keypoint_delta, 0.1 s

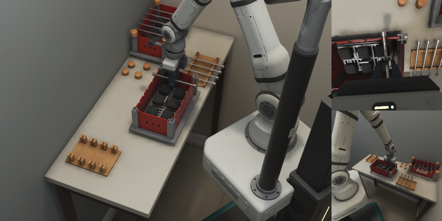R 31 1166 1231, 0 100 -1, 38 1 93, 24. Base. Camera 1271, 0 73 68, 100 0 0

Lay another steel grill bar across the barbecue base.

R500499500 B500500500
